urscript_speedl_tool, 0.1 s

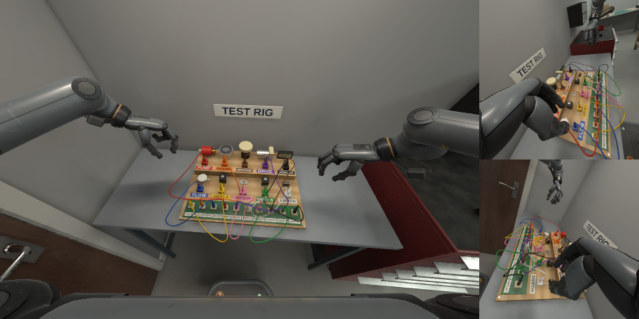R 290 417 305, -24 97 -6, -85 -18 49, 27, tips 17 25 123, 25 68 125, 6 69 124, -13 40 66. L -239 371 362, 21 94 -28, -81 1 -58, 27, tips 17 -25 123, 25 -69 125, 6 -68 125, -13 -40 67. Base. Head 0 49. Camera 642, 0 75 66, 100 0 0

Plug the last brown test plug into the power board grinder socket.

speedl(in_tool([-0.016, -0.019, -0.037, 0.00, 0.00, 0.00]), a=5) # right
rq_move(183) # right
set_thumb([0.000, 0.000, 0.000]) # right
set_index([0.000, 0.000, 0.000]) # right
set_middle([0.000, 0.000, 0.000]) # right
set_ring([0.000, 0.000, 0.000]) # right
speedl(in_tool([0.005, 0.021, -0.007, 0.00, 0.00, 0.00]), a=5) # left
rq_move(184) # left
set_thumb([0.000, 0.000, 0.000]) # left
set_index([0.000, 0.000, 0.000]) # left
set_middle([0.000, 0.000, 0.000]) # left
set_ring([0.000, 0.000, 0.000]) # left
set_base([0.000, 0.000, 0.00])
set_head([0.00, 0.00])
